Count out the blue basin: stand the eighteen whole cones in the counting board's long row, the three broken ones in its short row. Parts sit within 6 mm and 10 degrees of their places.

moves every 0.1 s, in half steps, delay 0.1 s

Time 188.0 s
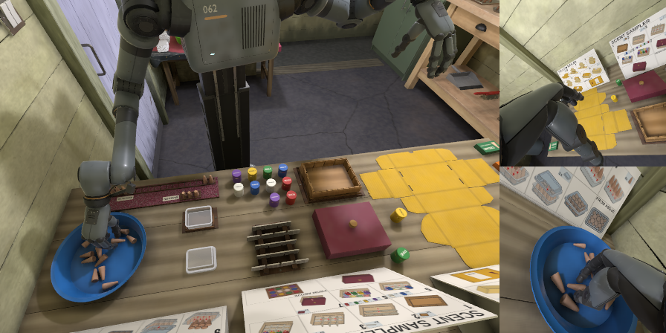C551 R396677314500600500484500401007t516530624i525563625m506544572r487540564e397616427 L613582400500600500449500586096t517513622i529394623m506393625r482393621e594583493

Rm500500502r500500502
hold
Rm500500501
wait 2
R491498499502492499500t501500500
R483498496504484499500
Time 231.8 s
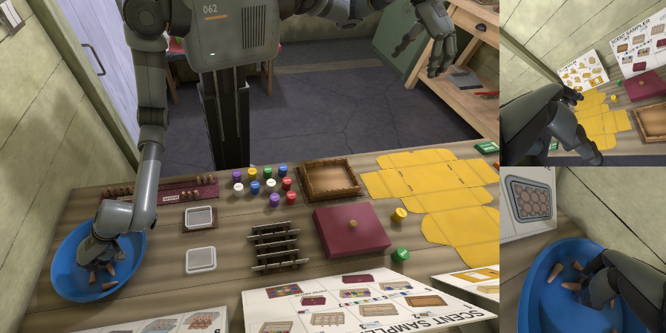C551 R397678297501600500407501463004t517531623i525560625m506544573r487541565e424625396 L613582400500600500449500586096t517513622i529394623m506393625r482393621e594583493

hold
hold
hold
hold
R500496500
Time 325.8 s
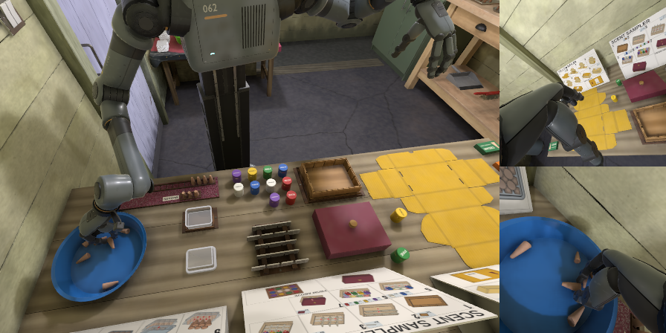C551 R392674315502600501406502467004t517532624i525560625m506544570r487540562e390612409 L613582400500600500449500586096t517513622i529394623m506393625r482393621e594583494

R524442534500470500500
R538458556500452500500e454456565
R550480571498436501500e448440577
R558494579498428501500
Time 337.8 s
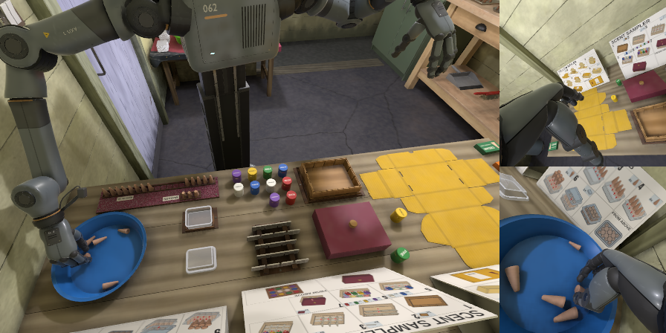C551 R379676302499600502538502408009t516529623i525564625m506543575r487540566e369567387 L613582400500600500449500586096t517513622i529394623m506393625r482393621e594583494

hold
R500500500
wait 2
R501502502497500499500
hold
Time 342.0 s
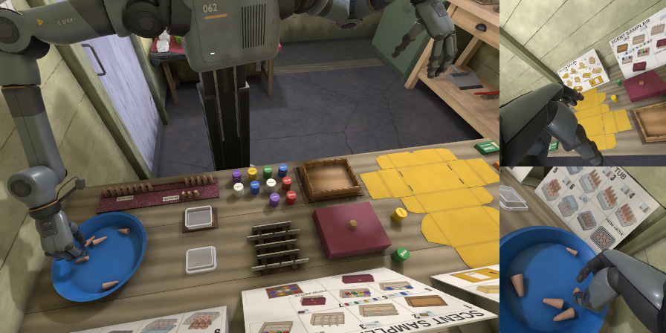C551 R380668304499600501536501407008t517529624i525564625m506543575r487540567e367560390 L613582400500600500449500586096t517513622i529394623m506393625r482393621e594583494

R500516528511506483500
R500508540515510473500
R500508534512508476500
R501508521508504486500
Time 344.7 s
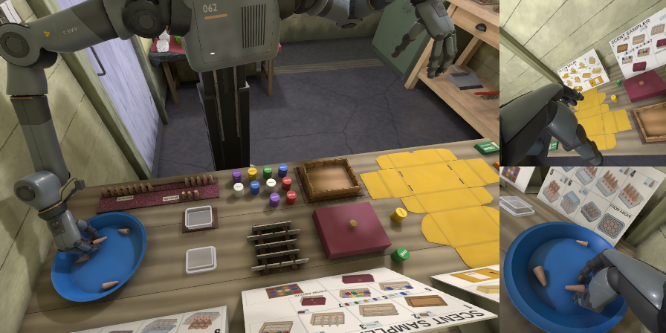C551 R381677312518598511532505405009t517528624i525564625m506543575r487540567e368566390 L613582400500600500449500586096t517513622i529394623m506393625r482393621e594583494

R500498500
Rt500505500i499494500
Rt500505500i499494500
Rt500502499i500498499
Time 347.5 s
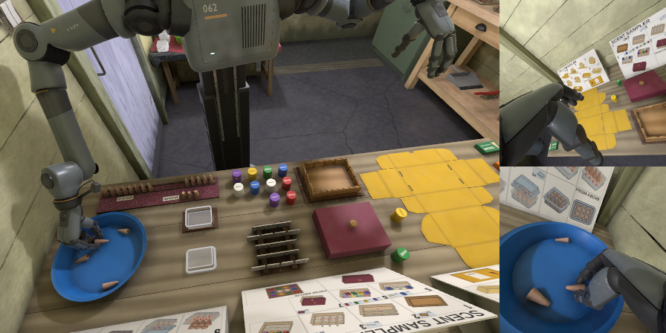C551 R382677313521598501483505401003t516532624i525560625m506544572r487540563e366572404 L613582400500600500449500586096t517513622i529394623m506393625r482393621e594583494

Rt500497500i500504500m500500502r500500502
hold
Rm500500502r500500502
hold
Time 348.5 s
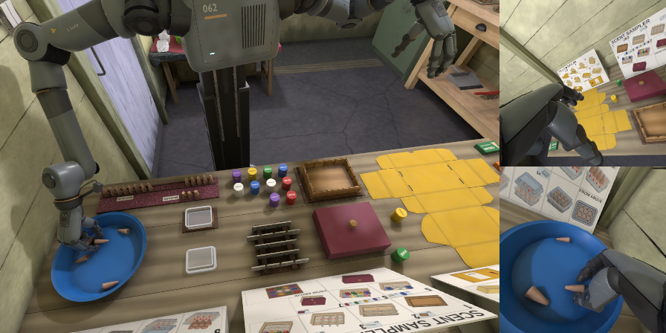C551 R382677313514599501488503401009t516529624i525564625m506543575r487540566e366572404 L613582400500600500449500586096t517513622i529394623m506393625r482393621e594583494

R499498496498486522500
R499500498498492511500
hold
R498500501
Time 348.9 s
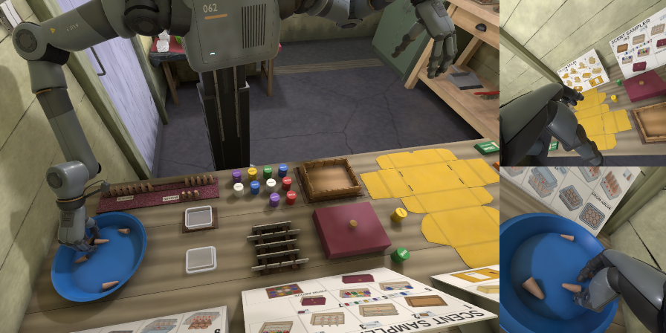C551 R381676312499600501497501400009t516529624i525564625m506543575r487540566e366572403 L613582400500600500449500586096t517513622i529394623m506393625r482393621e594583494

hold
hold
R498504501500502500500
R494508502502504499500
hold
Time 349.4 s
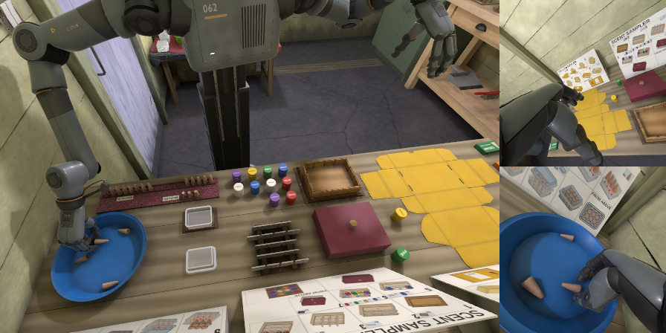C551 R381676312499600501497501400009t516529624i525564625m506543575r487540566e366572404 L613582400500600500449500586096t517513622i529394623m506393625r482393621e594583494

R497502499
R500502500
hold
Rt501503500i500496500
Rt501506500i500494500
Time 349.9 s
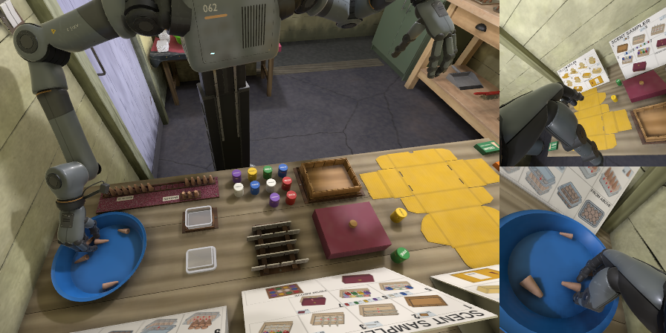C551 R380677312500600501495501400009t516529624i525564625m506543575r487540566e366572403 L613582400500600500449500586096t517513622i529394623m506393625r482393621e594583494

Ri499493500
Rt500501500
Rt500503499i499494498m500500499r500500499
Rm500500498r500500498
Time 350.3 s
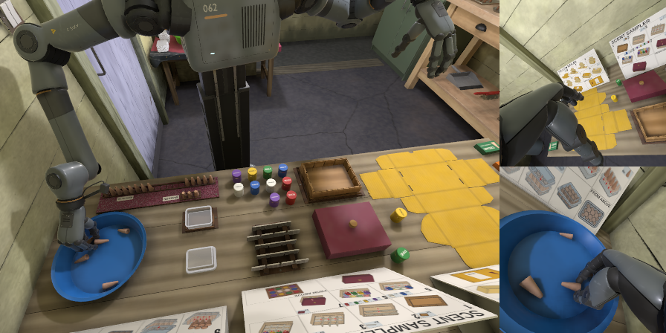C551 R380677312500600501495501400004t517531624i525560626m506543575r487540566e366572403 L613582400500600500449500586096t517513622i529394623m506393625r482393621e594583494

Rt501505499i500496498m500500497r500500497
Rt501504499m500500497
hold
hold
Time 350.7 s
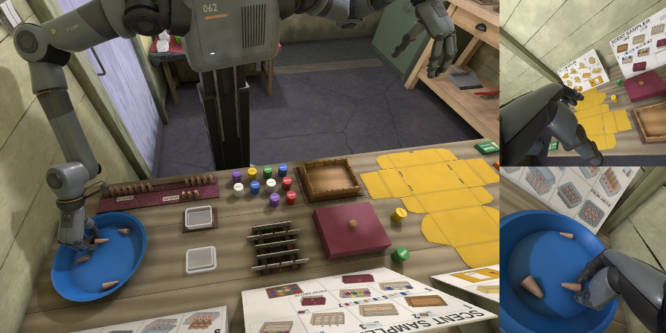C551 R380677312500600502495502400004t516531624i525560625m506544571r487540563e366572403 L613582400500600500449500586096t517513622i529394623m506393625r482393621e594583494

Rt501502499i500498499
Rt500500501i500499500m500500501
Rt500499500i500501500
Rt500498500i500502500
Rt500498499i500503500
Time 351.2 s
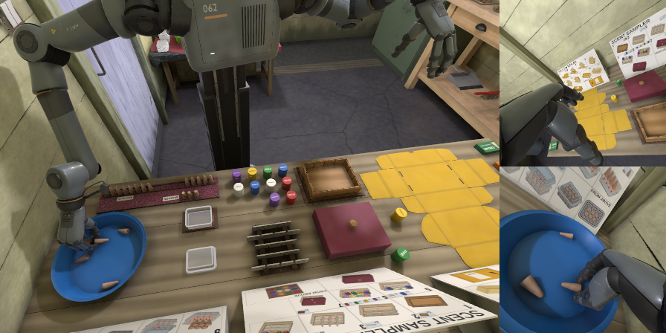C551 R380677312500600502495502400005t516530624i525560625m506543572r487540563e366572403 L613582400500600500449500586096t517513622i529394623m506393625r482393621e594583494

Rt500497500i500504500
Ri500505500
Rt500499500
Ri500504501
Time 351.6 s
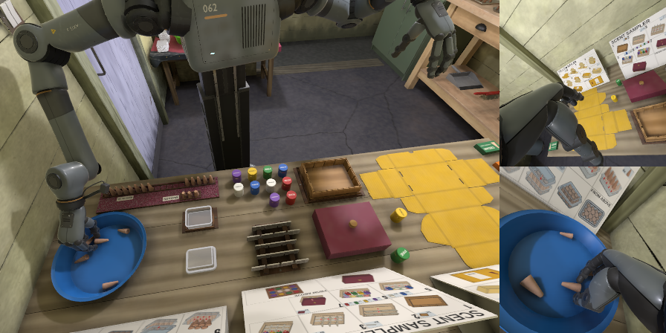C551 R380677312500600502495502400009t516527624i525563625m506544572r487540563e366572403 L613582400500600500449500586096t517513622i529394623m506393625r482393621e594583493

hold
hold
R500498500
R499496498501498502500
R499496498r500500501
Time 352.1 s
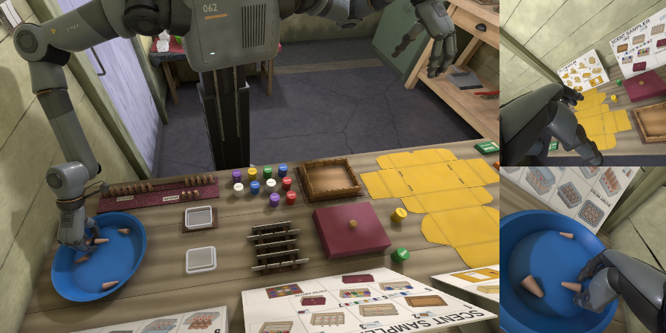C551 R380677313500600502495502400011t516527624i525566625m506544572r487540563e366572403 L613582400500600500449500586096t517513622i529394623m506393625r482393621e594583493

Rt501501500i500499500m500500502r500500502
Ri500498499r500500503
Rm500500502
hold
R500502500499498498500m500500501
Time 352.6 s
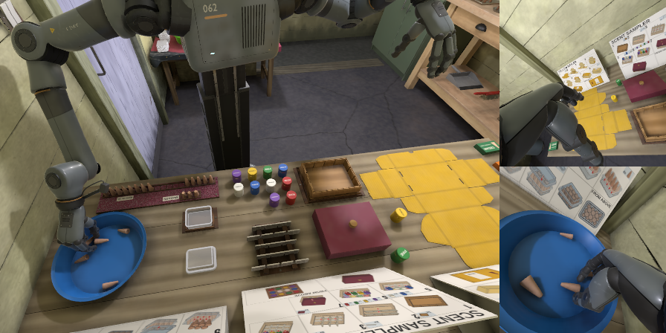C551 R380676312499600502496502400009t517528624i525564625m506543574r487540566e366571403 L613582400500600500449500586096t517513622i529394623m506393625r482393621e594583494

R501504502499496498500
hold
hold
hold
R500502500
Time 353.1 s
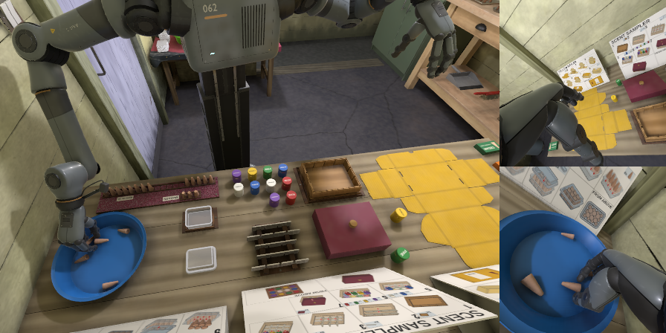C551 R380677313500600501498501400009t517528624i525564625m506543575r487540566e366572403 L613582400500600500449500586096t517513622i529394623m506393625r482393621e594583494

R500502500498500501500
R500502500
hold
Rt500501500
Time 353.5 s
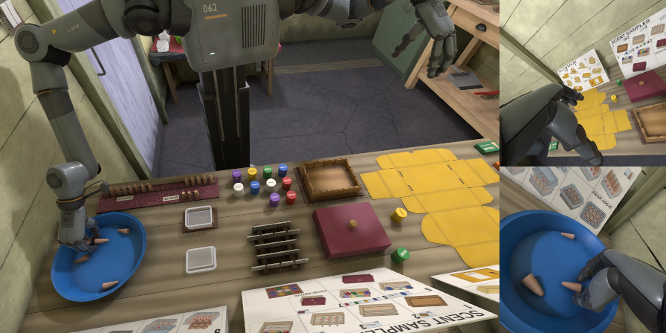C551 R380677313500600501498501400009t517528624i525564625m506543575r487540566e366573404 L613582400500600500449500586096t517513622i529394623m506393625r482393621e594583494

hold
Rt500503500i500498501
Rt500506500i500496500
R498502501i500495500
Rt500505500i500494500
Rt500502499i500497499
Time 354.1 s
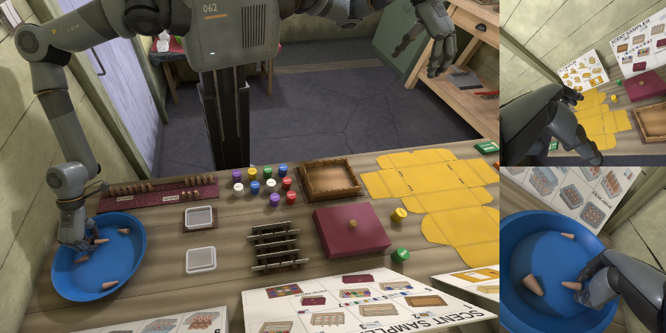C551 R380677312500600501498501400004t517532624i525562625m506543575r487540566e366573404 L613582400500600500449500586096t517513622i529394623m506393625r482393621e594583494

Rt501503498i500496498m500500498r500500498
Rm500500497r500500497
Rt501505499
R500502500m500500497r500500498
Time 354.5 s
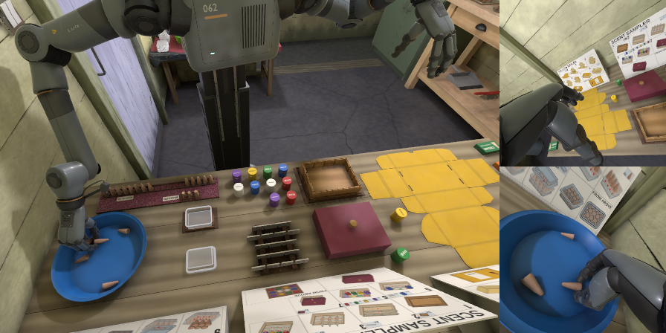C551 R380677313500600501498501400004t517532623i525561625m506544573r487540565e366573404 L613582400500600500449500586096t517513622i529394623m506393625r482393621e594583494

hold
hold
R500496500
R500490500
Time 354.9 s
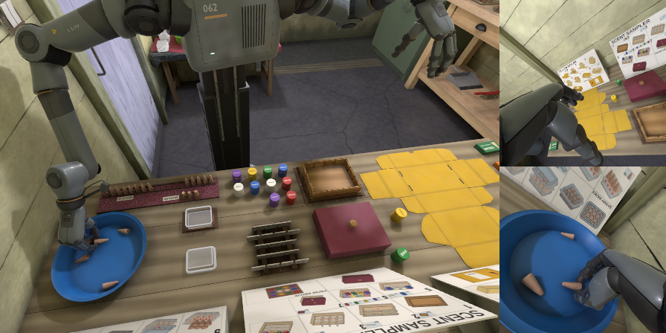C551 R380677313500600501498501400003t517533624i525561625m506544570r487540563e366573404 L613582400500600500449500586096t517513622i529394623m506393625r482393621e594583494

R499478498
R501466502
R510450515500502500500
R527442532500504500500
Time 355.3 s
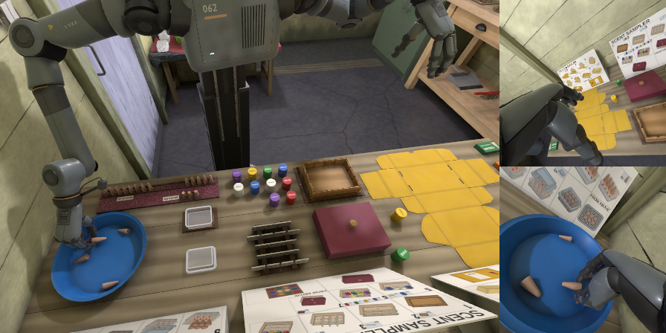C551 R380673313499600501498501400003t517533624i525561625m506544570r487540563e365568404 L613582400501600500449500586096t517513622i529394623m506393625r482393621e594583493

R552456557502506499500
R571478576502510499500
R579492585500512500500e499514558
R582498587500512500500
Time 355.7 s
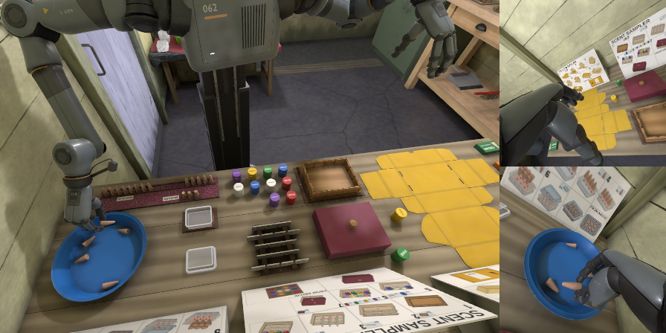C551 R391664324500600501493501400003t517533624i525561625m506544570r487540563e363561413 L613582400500600500449500586096t517513622i529394623m506393625r482393621e594583493

R579510583500510500500
R572524577502510499500e512550549
R556542558502508499500e516556530
R535554536e518556519
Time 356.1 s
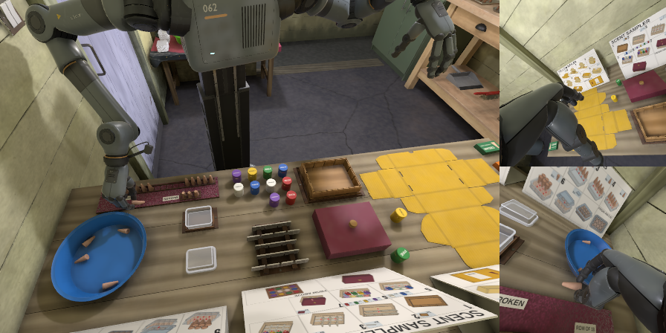C551 R408667343499600501485501401003t517533624i525561625m506544570r487540563e364569425 L613582400500600500449500586096t517513622i529394623m506393625r482393621e594583493

R517548517e515544511
R506534504e510528505
R501518502e506514500
R500506500500502500500e502504499
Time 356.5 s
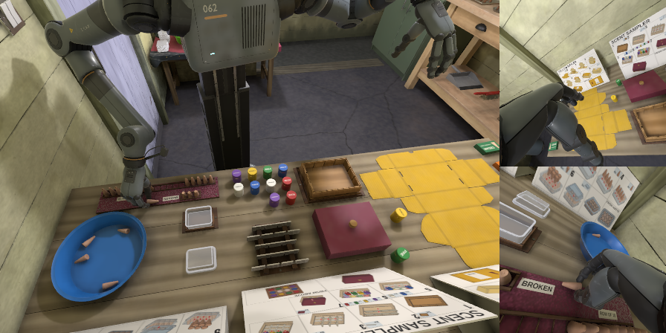C551 R413676347500600502483502401003t517533624i525561625m506544570r487540563e368579428 L613582400500600500449500586096t517513622i529394623m506393625r482393621e594583493

R500500500
hold
Rt501503499
Rt500501500i500499500
Rt500499500i500501500
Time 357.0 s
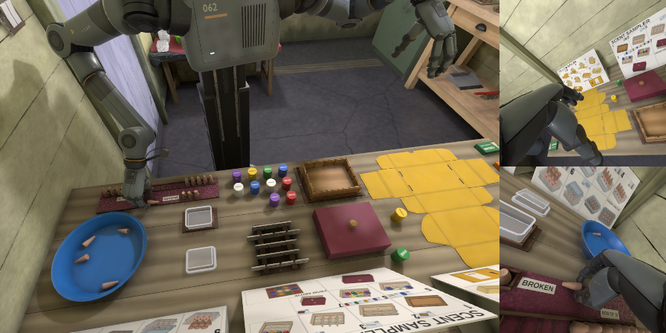C551 R413677347500600502482502402003t517533624i525561625m506544570r487540563e368580428 L613582400500600500449500586096t517513622i529394623m506393625r482393621e594583494

Rt500499500i500501500
Rt500498500i500502500
Ri500502500
Rt500498500
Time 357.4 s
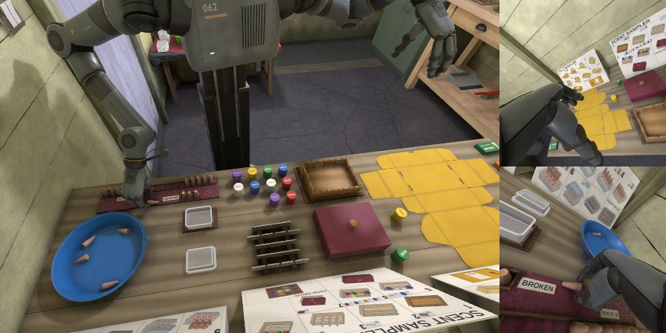C551 R413677347500600502482502402006t516531624i525563625m506544570r487540563e368580428 L613582400500600500449500586096t517513622i529394623m506393625r482393621e594583494

Rt500498500i500501500m500500502r500500502
Rm500500504r500500503
Rr500500503
Rm500500503r500500502
hold
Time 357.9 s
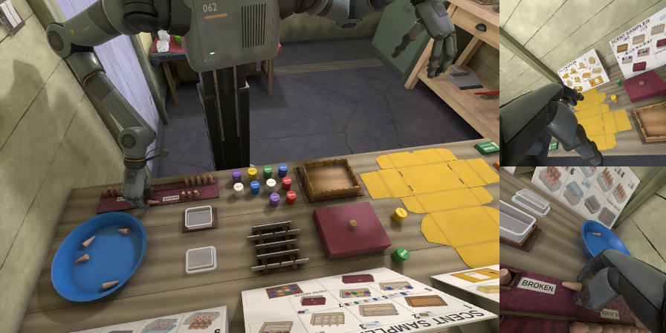C551 R412677347500600502482502402009t516529624i525564625m506543573r487540565e368580428 L613582400500600500449500586096t517513622i529394623m506393625r482393621e594583494

Rr500500501
R502500499500498504500
R511500500505496535500
R522498500508496567500
R526502501509492584500
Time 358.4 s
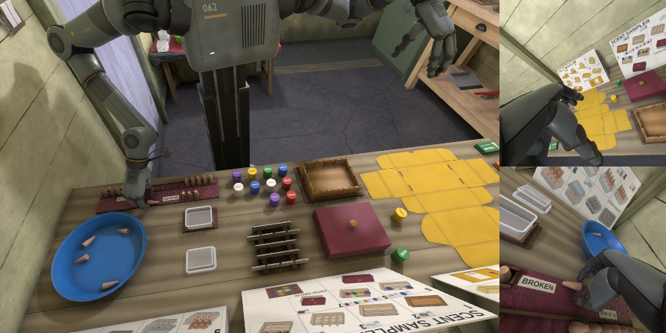C551 R413677348489599503483501401008t516529624i525565625m506543575r487540567e368582425 L612582400501600500449500586096t517513622i529394623m506393625r482393621e594583494

R528504500509488584500
R523504500508488566500
R515504501506492543500
R505502502504496522500
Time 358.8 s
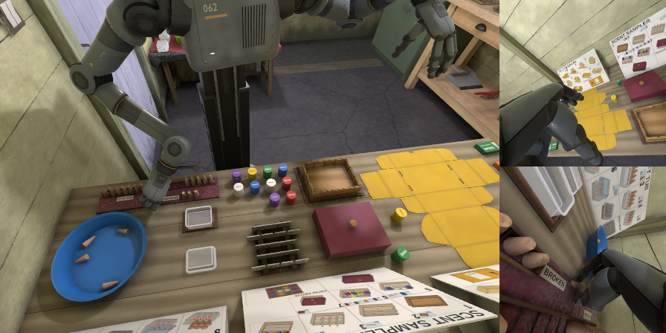C551 R416677347436577505491499400009t516529624i525565625m506543575r487540567e380602413 L613582399500600500449500586096t517513622i529394623m506393625r482393621e594583494

hold
hold
hold
hold
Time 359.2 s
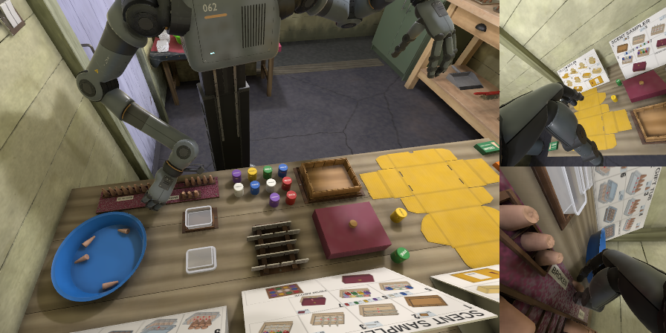C551 R417677348429570505492500400009t516529624i525565625m506543575r487540567e383605411 L613582400501600500449500586096t517513622i529394623m506393625r482393621e594583494

R502504499
R501508497500502500500
R499510496
R499510496498502501500
R499498503500500500500t502500500
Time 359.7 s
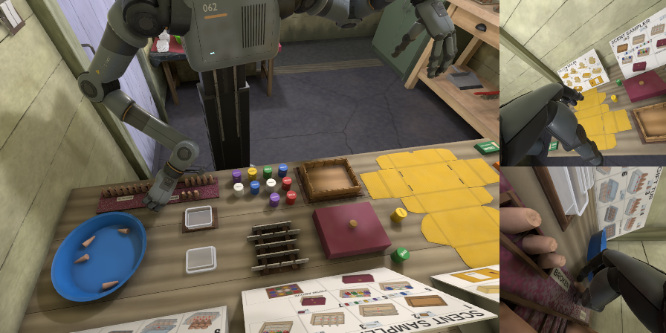C551 R417678347429570506492500400009t515528624i525565625m506543575r487540567e383606411 L613582400500600500449500586096t517513622i529394623m506393625r482393621e594583494

Rt503501500
hold
hold
hold
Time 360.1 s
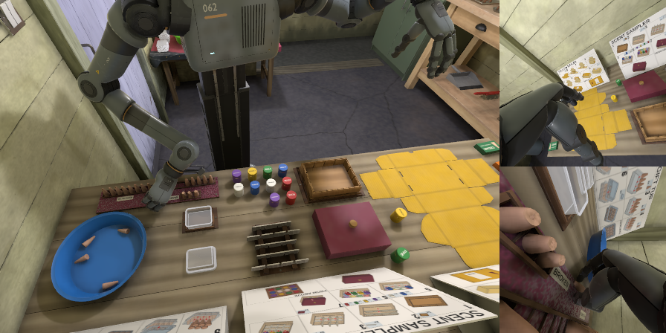C551 R417678347429570506492500400009t517528624i525564625m506543575r487540567e383605411 L613582400500600500449500586096t517513622i529394623m506393625r482393621e594583494

hold
R499500496t500505500i499495500
R498500494497502499500
Rt500505500
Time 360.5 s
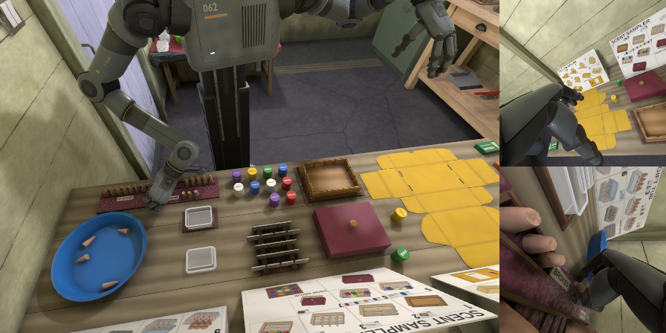C551 R417678347429570506492500400008t517529624i525564625m506543575r487540567e383605411 L613582400500600500449500586096t517513622i529394623m506393625r482393621e594583494

R499500498500500500500t500505500i499495500
Rt501505500i500495500
Rt501501500i500498500
Rt501504498i500497498m500500499r500500499
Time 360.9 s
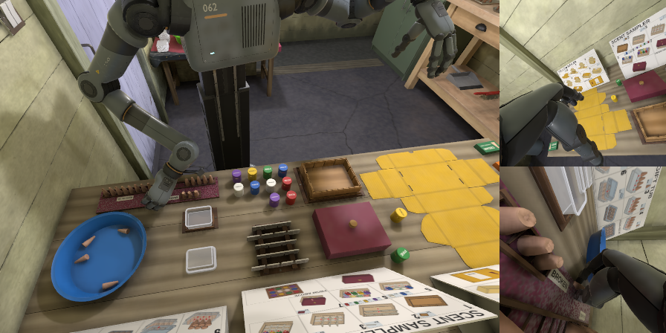C551 R417678347429571506491499400001t516534624i525559626m506543575r487540567e383605411 L613582400500600500449500586096t517513622i529394623m506393625r482393621e594583494

R500498500m500500497r500500497
R501492502t501507499i500495499
R501480504500502494500t501506499m500500497r500500497
R505470507499508485500
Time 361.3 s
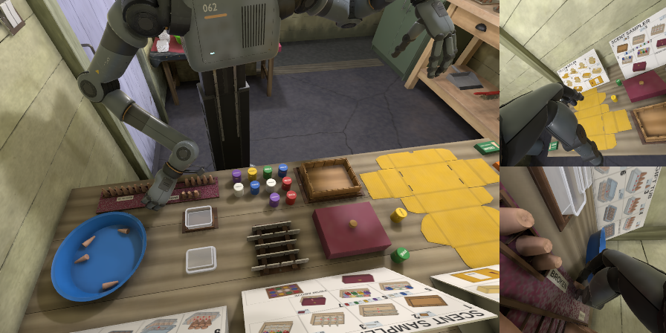C551 R417677347429571506491499400000t516534623i525559625m506543572r487540564e383605411 L613582400500600500449500586096t517513622i529394623m506393625r482393621e594583494

R511470517498516467500
R518478525497524446500
R523486532494528434500
R524494536490530429500e472450577
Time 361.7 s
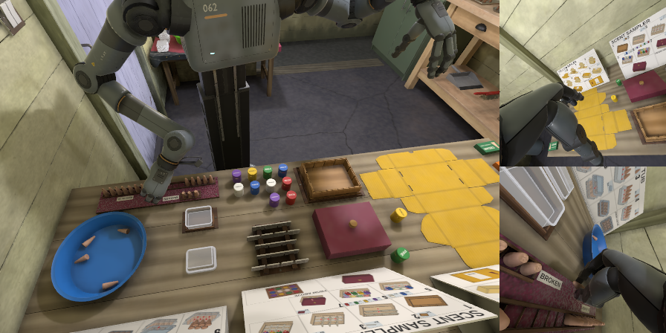C551 R420672350450586511480501402000t516535624i525559626m506543571r487540563e379601418 L613582400500600500449500586096t517513622i529394623m506393625r482393621e594583494

R525498538487528426500
R525502538484526425500
R528504539481526426500
R528506541477526428500
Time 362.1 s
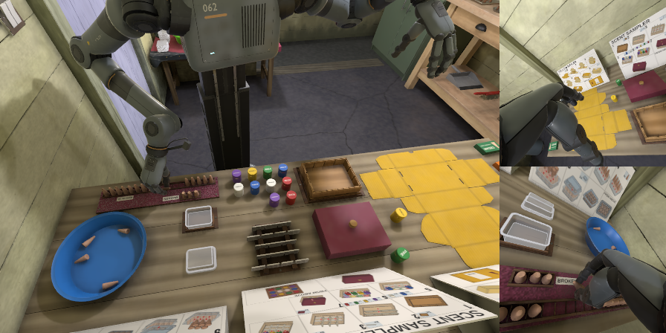C551 R428672358506600508462509408000t516535624i525559626m506543571r487540563e375589437 L613582400500600500449500586096t517513622i529394623m506393625r482393621e594583494

R525508538477520434500
R523510532479516444500
R518512525484510459500
R513514517488506475500
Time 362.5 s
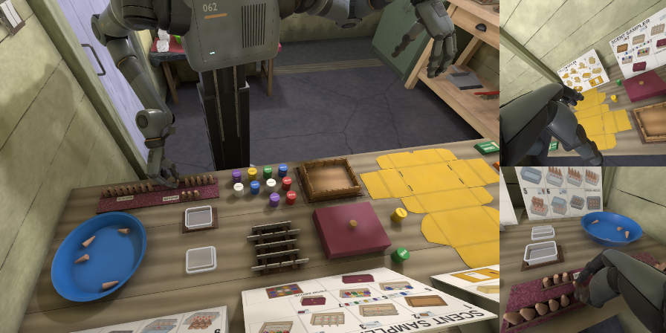C551 R435673366553584488454516413000t516535624i525559626m506543571r487540563e386584462 L613582400500600500449500586096t517513622i529394623m506393625r482393621e594583494

R505510507493504488500
R503504501498502494500
hold
hold
